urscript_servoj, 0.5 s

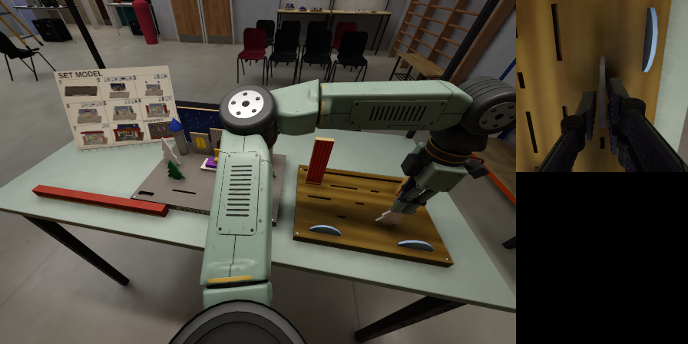R joints 8 111 80 102 67 95 1, 439 -422 87, 0 0 -100, -91 42 0, 11. Torso joints 608. Base. Camera 236 -19 468, 71 -17 -69, -23 -97 0
servoj([0.1420, 1.9405, 1.3895, 1.7886, 1.1729, 1.6594, 0.0243])
rq_move(232)
set_torso([0.608])
set_base([0.000, 0.000, 0.0000])

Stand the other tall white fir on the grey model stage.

rq_move(255)
